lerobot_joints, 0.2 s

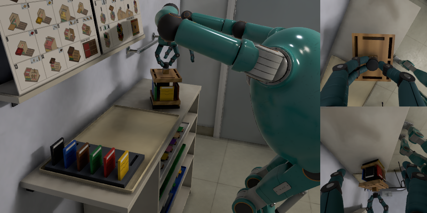R joints 101 59 -55 55 116 -96 -172, 619 -221 173, -14 55 -82, -97 -23 1, 126, tips 0 -75 146, 12 74 147, -12 74 147. L joints 127 47 -81 85 -76 83 -77, 560 22 210, 10 -12 -99, -79 -61 -1, 20, tips 0 18 145, 12 -19 146, -12 -20 146. Torso joints 385. Base. Camera -141 1273 611, 46 -79 -40, -86 -51 3
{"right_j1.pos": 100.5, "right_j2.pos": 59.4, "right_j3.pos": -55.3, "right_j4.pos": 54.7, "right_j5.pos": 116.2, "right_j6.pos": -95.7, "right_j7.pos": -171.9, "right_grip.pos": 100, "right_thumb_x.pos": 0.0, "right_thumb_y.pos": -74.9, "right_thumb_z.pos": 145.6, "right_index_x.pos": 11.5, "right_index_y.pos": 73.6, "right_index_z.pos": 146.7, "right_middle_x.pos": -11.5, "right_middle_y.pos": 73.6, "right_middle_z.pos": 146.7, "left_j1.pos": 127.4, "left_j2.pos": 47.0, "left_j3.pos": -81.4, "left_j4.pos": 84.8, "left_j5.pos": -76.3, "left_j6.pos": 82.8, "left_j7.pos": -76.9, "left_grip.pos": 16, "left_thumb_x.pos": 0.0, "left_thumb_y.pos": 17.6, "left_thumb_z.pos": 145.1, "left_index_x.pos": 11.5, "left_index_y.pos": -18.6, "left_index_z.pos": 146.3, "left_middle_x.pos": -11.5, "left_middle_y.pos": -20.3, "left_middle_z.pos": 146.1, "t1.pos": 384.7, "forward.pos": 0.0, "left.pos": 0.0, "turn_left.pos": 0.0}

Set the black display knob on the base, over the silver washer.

{"right_j1.pos": 100.5, "right_j2.pos": 59.3, "right_j3.pos": -55.4, "right_j4.pos": 54.5, "right_j5.pos": 116.2, "right_j6.pos": -95.8, "right_j7.pos": -172.0, "right_grip.pos": 100, "right_thumb_x.pos": 0.0, "right_thumb_y.pos": -74.9, "right_thumb_z.pos": 145.6, "right_index_x.pos": 11.5, "right_index_y.pos": 73.6, "right_index_z.pos": 146.8, "right_middle_x.pos": -11.5, "right_middle_y.pos": 73.6, "right_middle_z.pos": 146.8, "left_j1.pos": 126.0, "left_j2.pos": 44.0, "left_j3.pos": -78.9, "left_j4.pos": 78.6, "left_j5.pos": -74.9, "left_j6.pos": 88.5, "left_j7.pos": -107.0, "left_grip.pos": 4, "left_thumb_x.pos": 0.0, "left_thumb_y.pos": 1.8, "left_thumb_z.pos": 138.7, "left_index_x.pos": 11.5, "left_index_y.pos": -3.5, "left_index_z.pos": 140.6, "left_middle_x.pos": -11.5, "left_middle_y.pos": -11.3, "left_middle_z.pos": 142.9, "t1.pos": 384.7, "forward.pos": 0.0, "left.pos": 0.2, "turn_left.pos": 0.0}
